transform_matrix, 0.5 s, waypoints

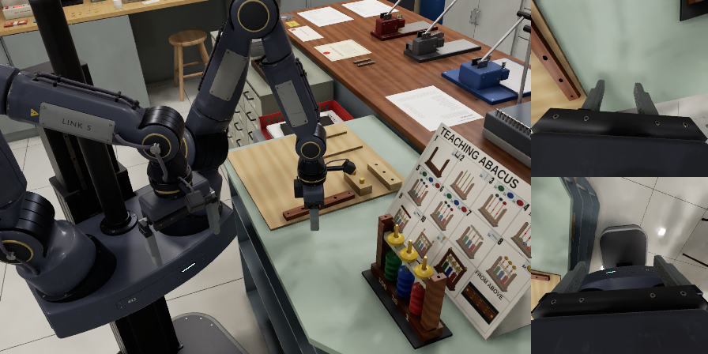R 308 16 1040, 0 0 -100, 0 -100 0, 110. L 239 390 832, 0 0 -100, 75 -66 0, 47. Base. Camera 927 -244 1613, -67 48 -57, 63 77 -9
right matrix: 1.000 0.000 -0.002 0.308 0.000 -1.000 -0.001 0.016 -0.002 0.001 -1.000 1.040; gripper: 0.110
left matrix: 0.656 0.755 0.002 0.239 0.755 -0.656 -0.002 0.390 0.000 0.002 -1.000 0.832; gripper: 0.047
base: 0.000 0.000 0.000

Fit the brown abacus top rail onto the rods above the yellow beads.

right matrix: 1.000 0.000 -0.001 0.308 0.000 -1.000 -0.001 0.016 -0.001 0.001 -1.000 1.040
left matrix: 0.282 0.959 -0.001 0.138 0.959 -0.282 0.001 0.504 0.000 -0.001 -1.000 0.802
